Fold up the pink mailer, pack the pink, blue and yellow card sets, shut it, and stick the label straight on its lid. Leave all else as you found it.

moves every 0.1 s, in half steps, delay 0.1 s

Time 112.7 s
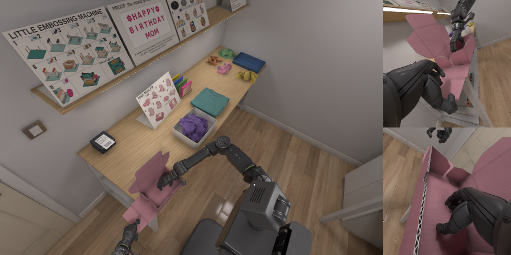C550 R491787359499600500409499459047t512509604i517570605m503568605r490569602l477571592e574720404 L461781298524591534503534406029t512489590i513432592m505463563r492466555l482467550e494728208

hold
hold
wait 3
L499498503
hold
hold
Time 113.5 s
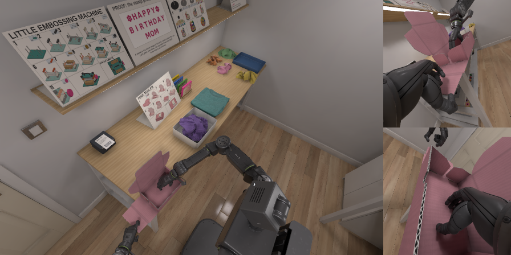C550 R491787359499600499409499459047t512509604i517570605m503568605r490569602l477571592e574720404 L462786297525590536503536407029t512489590i513432592m505463563r492466555l482467550e494729208

hold
L496518505
L491534508500502500500
L493540514
L497532521499502498500
L504518528500502500500
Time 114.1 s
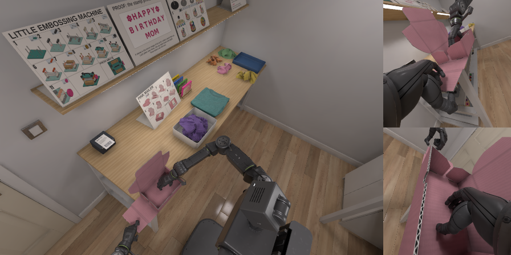C550 R491787359499600500409499459047t512509604i517570605m503568605r490569602l477571592e574720404 L460789298526590536503536407029t512489590i513432592m505463563r492466555l482467550e493732211

L509506532
L508490523
L505474516
L502456511t501500500
L500444512
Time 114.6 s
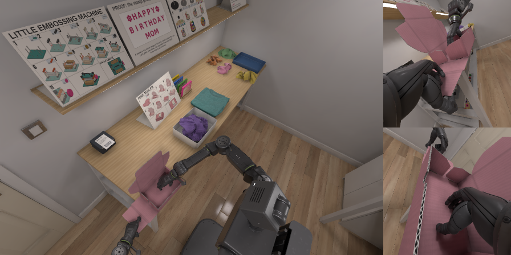C550 R491787359499600499409499459047t512509604i517570605m503568605r490569602l477571592e574720404 L462790303526590535502536407029t512489591i513432592m505463563r492466555l482467550e492734214

L503432519498500501500
L508422531497500502500e486462500
L513416542495500503500
L518414553495500503500t500499500
L526418564
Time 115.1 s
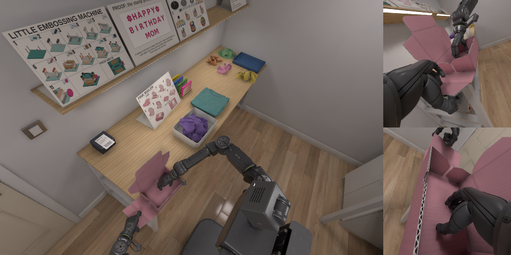C550 R491787359499600499409499459047t512509604i517570605m503567605r490569602l477571592e574720404 L462776308525591534501534406030t513490591i513432592m505463563r492466555l482467550e490727213

L533426576497500502500
L541438583495500503500
L548452591t499499500e470482553
L552466593497500502500
L548480588t499499499
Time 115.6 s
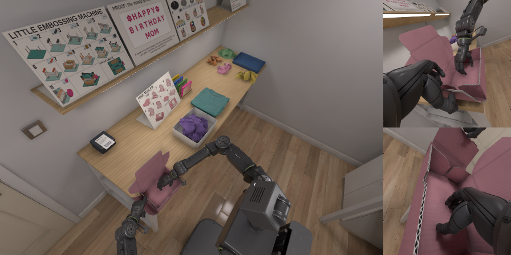C550 R491787359499600500409499459047t512509604i517570605m503567605r490569602l477571592e574720404 L469762321523592531501531405029t513489591i513432592m505463563r492466555l482467550e485722220

L518484546493500507500
L485482503486500512500
L465470480479500516500t501500500
L463458481479500516500
L476464492484500513500
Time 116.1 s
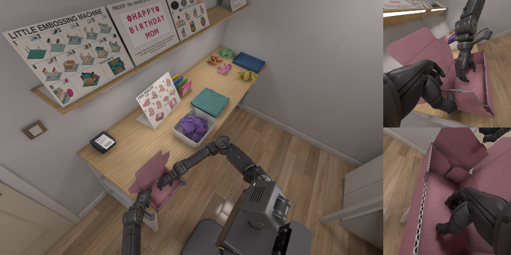C550 R491787359499600499409499459047t512509604i517570605m503568605r490569602l477571592e574720404 L472756331517596523499524403028t512488590i513432592m505463563r492466555l482467550e481718228

hold
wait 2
L500500500
hold
Lt501502503i500498504m500500503r500500501
Lt503507510i501491511m499499517r500502510l501502505
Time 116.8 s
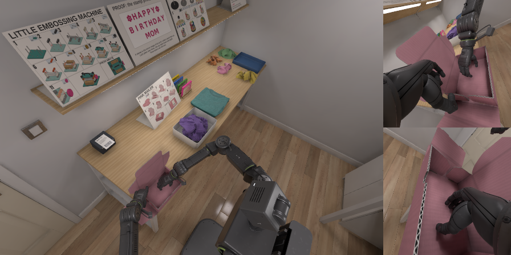C550 R491787359499600499409499459047t512509604i517570605m503568605r490569602l477571592e574720404 L469752330512598517498517402028t513488590i513432592m505463563r492466555l482467550e480715229

Lt500514513i502484512m498482535r499490535l501500522
Lt498518509i503486508m498454537r497461545l497480538
Lt499514503i504490501m499455523r498448533l492451532
Lt499508499m500470506l494452514
Lm500485499r500481500l498468497
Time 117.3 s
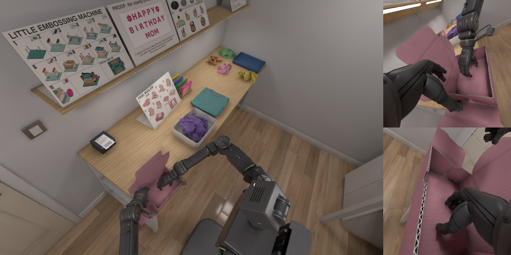C550 R491787359499600499409499459047t512509604i517570605m503568605r490569602l477571592e574720404 L469752330512598517498517402076t513508604i516413605m503426606r489434603l479447591e480715229

Li501499500r500489498l500487495
Lr500493499l500492496
hold
hold
L476508463504506502500t500496501i500504501m500502500r500501500l500501501
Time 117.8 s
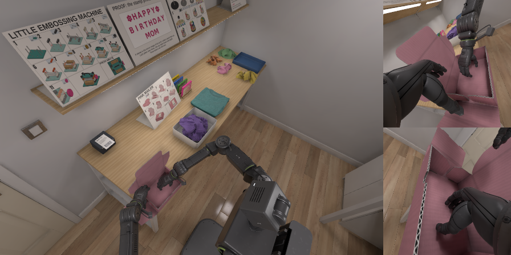C550 R491787359499600499409499459047t512509604i517570605m503568605r490569602l477571592e574720404 L469752330512598517498517402081t512511603i518411604m503411605r489410602l476413586e480715229

L452514427509512506500t500488501i500510501m500508500r500507500l500505503
L433518398511516509500t500483502i500515501m500513501r500512500l500509504e527508432
L428520391512518511500t500485500i500512500m500513500r500511500l500509504e529508435
L428522391511518509500t500495500i500510500m500512500r500511500l500508503e527508446
L432528396513518508500t500496500i500505500m500505500r500510500l500508502e523510459
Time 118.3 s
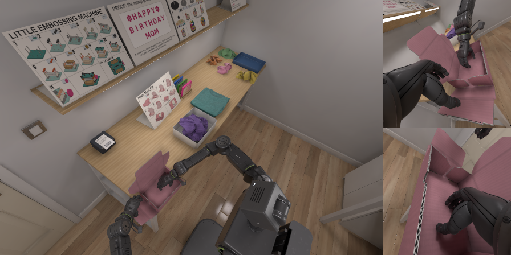C550 R491787359499600500409499459047t512509604i517570605m503568605r490569602l477571592e574720404 L459754315509597522489523403058t513495605i518426605m503423605r489421602l476421590e484716219

L442550416514514507500t500497500i500503500m500505500r500504500
L455574439517512503500t500492500i500502500m500501500r500504500
L470596465516510499500t500499500i500501500m500502500r500502500
L484600487515506497500t500496500i500503500m500502500
L506584513509504499500t500502500i500499500m500501500
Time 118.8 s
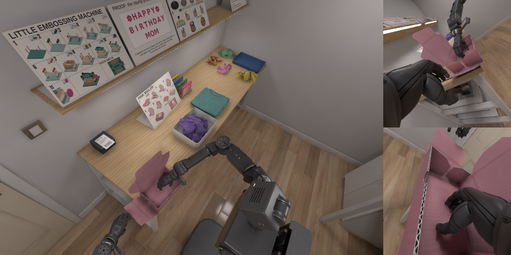C550 R491787359499600500409499459047t512509604i517570605m503568605r490569602l477571592e574720404 L447766299509594532478533408045t513488604i518431605m503430605r489430602l476429592e488722214

L521558529i500499500
L521532529501500502500i500499500
hold
hold
hold
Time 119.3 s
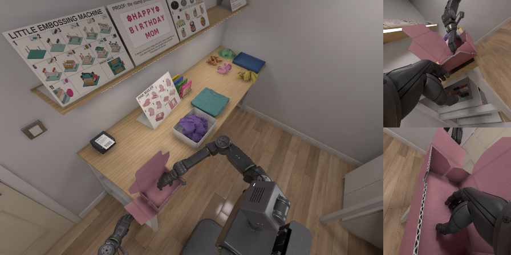C550 R491787359499600499409499459047t512509604i517570605m503567605r490569602l477571592e574720404 L449778302510593536476537410046t512490604i518431605m503431605r489431602l476429592e488729217

hold
L518494524502500499500
L532486546e494492506
L542472556502504499500
L539458556502508499500
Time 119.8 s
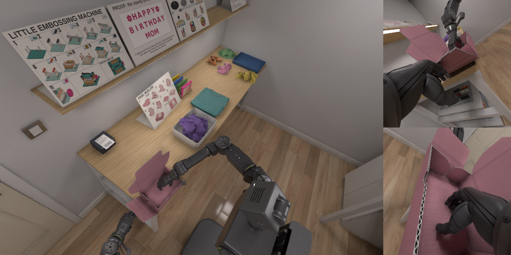C550 R491787359499600500409499459047t512509604i517570605m503567605r490569602l477571592e574720404 L453777307510592537476538411046t512490604i518431605m503431605r489431602l476429592e488729217

L536452555502512499500
L537452557502516499500
L538460561502518499500
L539470563500518500500
L536482562502516499500
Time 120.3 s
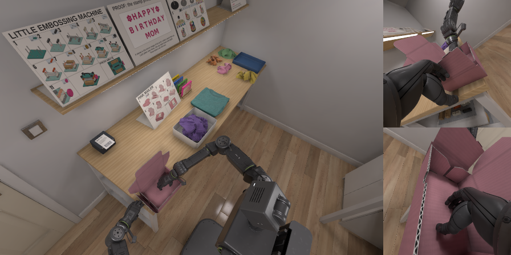C550 R491787359499600500409499459047t512509604i517570605m503567605r490569602l477571592e574720404 L460768318513592537469539413046t512490604i518431605m503431605r489431602l476429592e485727222

L531492558504514499500t500499500r500502500l500502500
L525504556504512499500t500494500i500503500m500501500e489510548
L522514552502512499500t501490499i500505500m500502500r500503500l500503500
L519524547500510500500t501484497i500507499m500505499
L518530541500510500500t500502500i500496500m500501500
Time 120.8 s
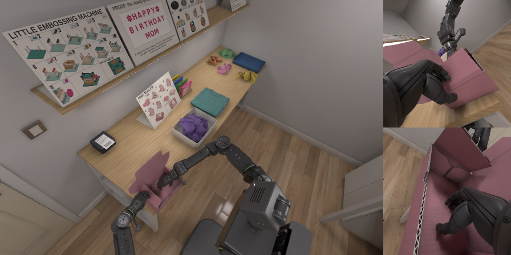C550 R491787359499600500409499459047t512509604i517570605m503567605r490569602l477571592e574720404 L467767331519591537459541419034t513483604i518439605m503434605r489433602l476432592e482728232

L511526528i500493501
Li500490502
Li500491501
L501504502498500501500
hold
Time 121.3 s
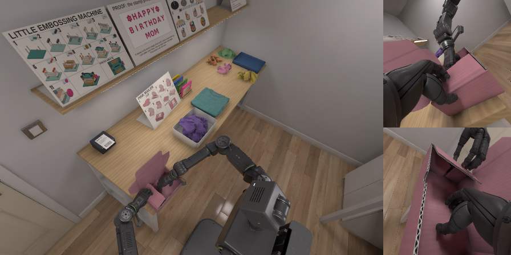C550 R491787359499600499409499459047t512509604i517570605m503568605r490569602l477571592e574720404 L469770335520591536456541420040t513486604i518432605m503435605r489434602l476432592e482731238

Li500501500
L500504500i500503500m500499501
L501506502498500501500m500500501
L504512507492504506500t500497500i500501500
L507520514482508509500t500492499i500503500m500502500r500501500l500501500
L508528516474510515500t501488498i500505499m500503499
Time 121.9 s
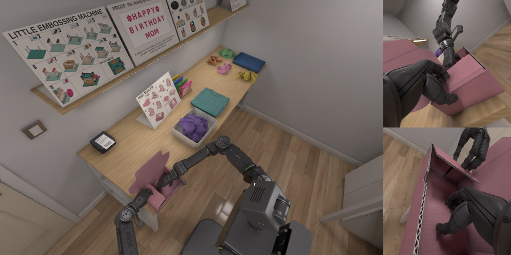C550 R491787359499600500409499459047t512509604i517570605m503568605r490569602l477571592e574720404 L469771335519591535456540420040t513487604i518433605m503435605r489434602l476432592e482731239

L506530513467508519500t501488498i500506499m500503500r500505500l501505500
L503532508470508520500t501486497i500506499m500503500
L502536506473510518500t501488498i500503500
Ri500501501 L501542504480512513500t500495500i500498501m500500501
L499544506485510510500e498500533
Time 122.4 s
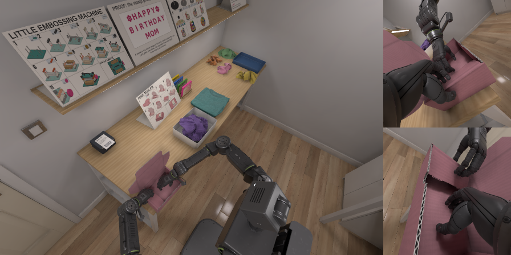C550 R491787359499600500409499459047t511509604i517569605m503567605r490569602l477571592e574720404 L469776336510598516447519417028t513480603i518440604m503439604r489439603l477437592e480727246

L499544503490510507500t501494499i500499500m500501500e500504526
L498538501493506504500t501489498i500505499m500504499r500502499l500503500
L496532501495504503500t501488498i500506499
L496524501t501487497m500504499
L496516501497500502500t501486497i500505499m500504500r500501500l500502500
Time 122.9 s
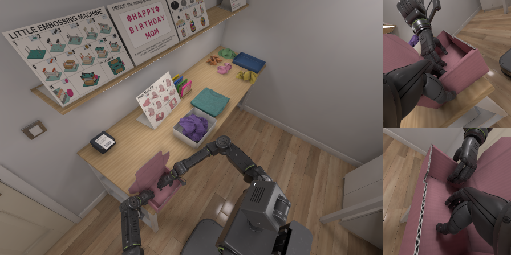C550 R491787359499600499409499459047t511509604i517570605m503568605r490569602l477571592e574720404 L469784336505600507441508420028t513480604i518440605m503439604r489440602l477439592e480727251

L496508501497500502500t501486496i500505499r500501500
L496508498495500503500t501486496i499506499m500504500
L495508496495500503500t501485496i499507499m501505499r500502500l500501500
L495506496t501484496i499508499m501506499
L494506494497502502500t501484495i500509498
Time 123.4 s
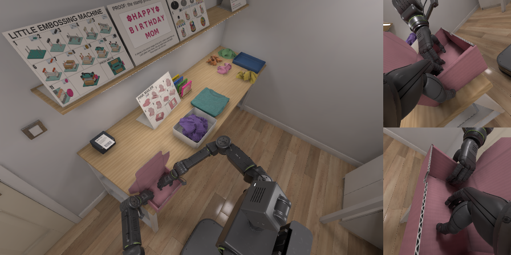C550 R492787359499600499409499459047t511510604i517570606m503568605r490569602l477571592e574720404 L468785336502600504440505420023t514476603i517441605m503440604r489440602l477442592e480727252

L494504494497502502500t500483494i500510497m500507498r500503499
L494504494497502502500t500481494i500512497m500509498l500502500
hold
Lt501480493i499514497
Rt501502501 Lt501480492i499515496m500510497
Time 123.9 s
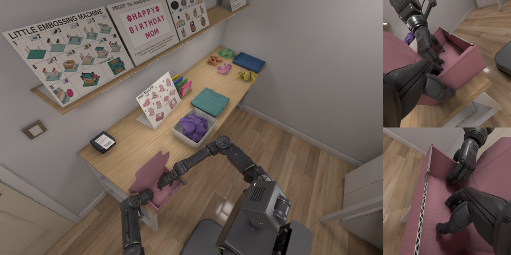C550 R492787360499600499409499459047t512510604i517570606m503568605r490569602l477571592e574720404 L468785336501600502439502421021t514474604i518441605m504440605r489441602l477443592e479726252

Lt501479491m500511496
Lt501478490i500516495r501503500
Rt501503500i500499500
Rt501504500m500499500 Lt501476490i500517495m500512497r501504499
hold
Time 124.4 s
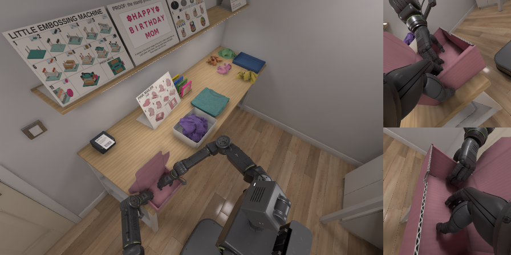C550 R492787360499600499409499459047t512510604i517570606m503568605r490569602l477571592e574720404 L468785335501600502438502421019t514473603i518441605m503441604r490441602l477444592e479726252

hold
Rt501503500
Lt501475489i499516495m501511497r500502500l500502500
hold
Ll500503500
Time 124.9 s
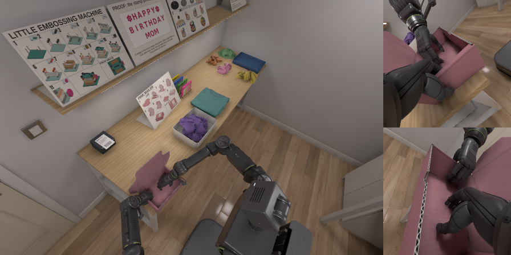C550 R491787359499600499409499459047t511510604i517570605m503568605r490569602l477571592e574720404 L467785335501600502439502421012t513470603i518446604m503445604r490444601l477444592e479726252

Rt501502501 Lt501475488m500509497r500502500l500503500
Ri501501500 Li500511496m500505498l500503500
Rm500501500 Lm500506498
L502500506t501488495i500506498m500503499
Ri501501500 L502500506502500499500t501500500i499500500m501500500r500499500l500499500
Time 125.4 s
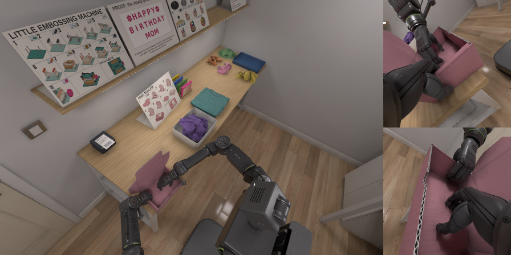C550 R491787359500600499409499459047t511509604i517569605m503567605r490569602l477571592e574720404 L467785334501600502439502421004t513467602i517451603m503450603r490447601l477449592e479726252

R506522501500500500500t502504500i501500500 L503500508503500498500t500501500i500499500m500499500r500498500l500497500
L503500508505498497500t499501500i500498500m500498500r500497500l500496500
L504498507504498495500t499500499i500497500m500497500r500496500l500496500
L504498507506498494500t499500499i500497500m500497500r500496500l500496500
L504502507t499500499i500497500m500496500l500496500
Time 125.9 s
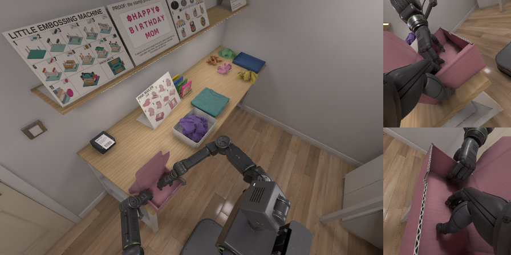C550 R491787359500600500409500459047t511510604i517570605m503568604r490569602l477571592e574720404 L467785335502600503439504421011t514472604i517449603m503449604r490445601l477446592e480727252

Rt501503501 L503508505503498498500i500499500r500500501
L502510503t499502501i501500502m500502502r499504501l500506500
Rt501502501 L500508500498500501500t499502501i501505502m500502502r499509501l500505500
L497504499497500502500i500502501m500503501r500504500l500506500
Rt501503500 L495500496495500503500i500504500m500505500r500505500
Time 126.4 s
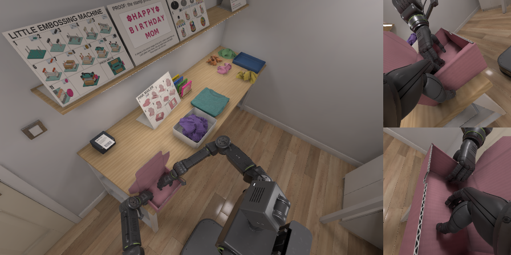C550 R491787359500600500409500459047t511510604i517570605m503568604r490569602l477571592e574720404 L468786336504600505440507420018t513478604i518447605m504447605r489446602l477446592e480728252

Rt501504500 L497498495496500505500t501491498i500503499m500502499
Rm500499501 L497496495t500498500i500502500m500502500r500502500
L498496497497502502500t500496500
Rt501503500 L495496496t500498501
L496496498498504501500t500496500
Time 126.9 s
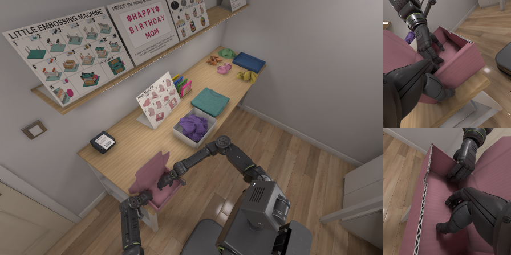C550 R491787359500600500409500459047t511510604i517570605m503568605r490569602l477571592e574720404 L467786335502600502440503420011t513474604i518451605m504450605r489450602l477449592e480727252

Rt501502500 Lt501491497i500506498m500503498r500506500l500505500
Rm500500501 Lt502484493i499511496m500506497
Lt500500501i500501500m500501500r500500499l500499500
Ri500500501 Lt500500501i500501499r500503499l501502499
Rt501501501 L499500498t500495499i500504499m500501500
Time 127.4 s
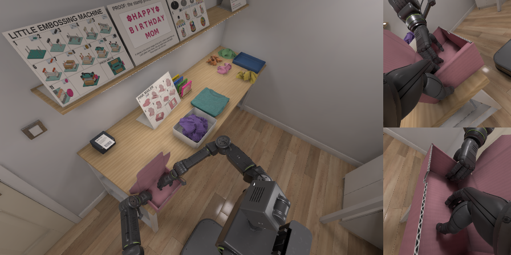C550 R491787359499600500409499459047t512510604i517570605m503568605r490569602l477571592e574720404 L467785335501600502438502422006t513470603i518451605m503451605r489452603l476451592e480727252

R506502501500500500500 L500500500t500493497r501502499l500501500
R506466501503500501500 L501498502t500495498i500504499m500502499r501503499l500501500
R508438497507496507500t501502500i500499500m500499500 L501496502500498500500t500496499
R514426488515486519500t500499500i500498500m500500499 L504496499t500497499r500502499
R521436481521478525500t500499500
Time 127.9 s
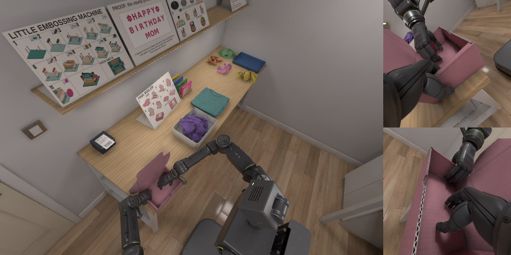C550 R492785360499600500409499459046t512511605i517570606m503568606r490569602l477571592e576718405 L466785335501600502438502421006t513470604i518452605m503451605r490452603l477452592e479727252

R523446477523472528500m500501500 Lt500496499i499502500
R516452473523472528500e513482508 Lt500495499r500501500l500501500
R505456461523472528500e498486501
R494460444523472528500
R480460427524472530500 Lt500497499l501501500
